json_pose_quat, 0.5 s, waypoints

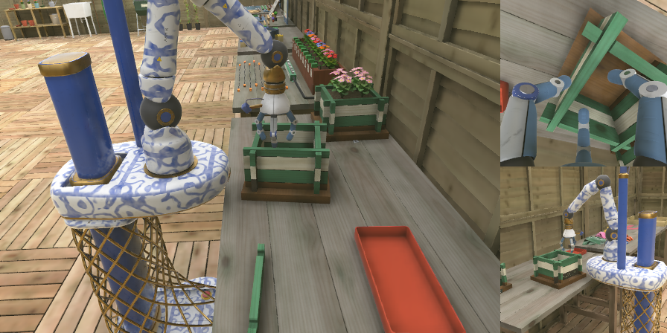R 377 57 201, 0 -1 -100, 15 99 -1, 63, tips 0 -28 147, 39 23 146, -39 23 146. Base. Camera 321 -915 661, -2 87 -49, 100 0 -5
{"arm": {"position": [0.377, 0.057, 0.201], "rotation": [0.001, -0.077, -0.997, 0.005], "gripper": 0.063, "thumb": [0.000, -0.028, 0.147], "index": [0.039, 0.023, 0.146], "middle": [-0.039, 0.023, 0.146]}, "base": [0.000, 0.000, 0.000]}

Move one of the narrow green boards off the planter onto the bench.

{"arm": {"position": [0.375, 0.053, 0.162], "rotation": [0.001, -0.073, -0.997, 0.001], "index": [0.040, 0.023, 0.147], "middle": [-0.040, 0.023, 0.147]}}
